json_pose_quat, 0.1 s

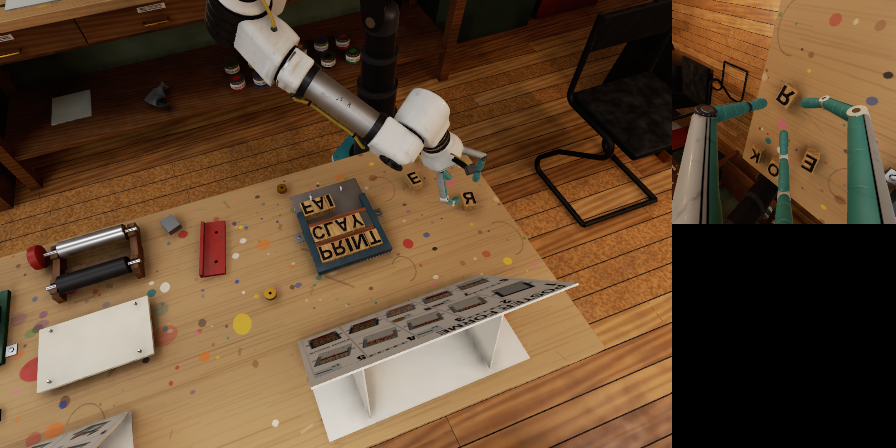R 449 -408 72, 29 38 -88, -68 -57 -47, 59, tips 0 -36 200, 31 18 199, -31 18 200. Base. Camera 559 -1060 839, -32 44 -84, 83 55 -3
{"arm": {"position": [0.449, -0.408, 0.072], "rotation": [0.241, -0.884, 0.397, -0.054], "gripper": 0.059, "thumb": [0.000, -0.036, 0.200], "index": [0.031, 0.018, 0.199], "middle": [-0.031, 0.018, 0.200]}, "base": [0.000, 0.000, 0.000]}

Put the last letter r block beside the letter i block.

{"arm": {"position": [0.484, -0.388, 0.063], "rotation": [0.197, -0.882, 0.418, -0.090], "thumb": [0.000, -0.035, 0.200], "middle": [-0.032, 0.018, 0.200]}}
